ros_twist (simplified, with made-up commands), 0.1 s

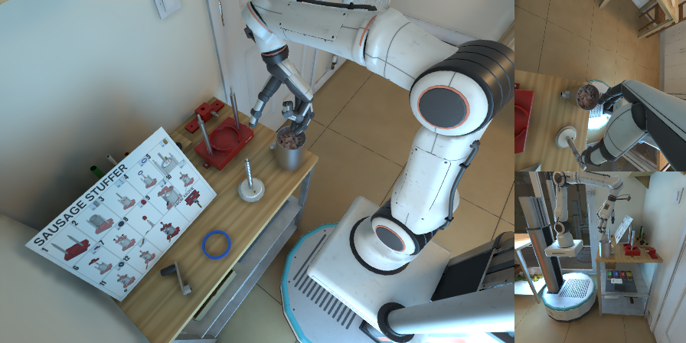R 476 -52 997, 0 54 -84, -57 -69 -44, 117, tips 21 -3 177, 34 136 178, 8 136 178, -14 57 94, -30 56 85. Base. Camera 157 374 1614, 36 -37 -86, -77 -63 -5

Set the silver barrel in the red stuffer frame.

twist: {linear: {x: -0.033, y: -0.079, z: -0.077}, angular: {x: -0.24, y: 0.46, z: -1.07}}
gripper: {position: 0.118}
thumb: {thumb_x: 0.000, thumb_y: 0.000, thumb_z: 0.000}
index: {index_x: 0.000, index_y: 0.000, index_z: 0.000}
middle: {middle_x: 0.000, middle_y: 0.000, middle_z: 0.000}
ring: {ring_x: 0.000, ring_y: 0.000, ring_z: 0.000}
little: {little_x: 0.000, little_y: 0.000, little_z: 0.000}
cmd_vel: {linear: {x: 0.000, y: 0.000}, angular: {z: 0.00}}
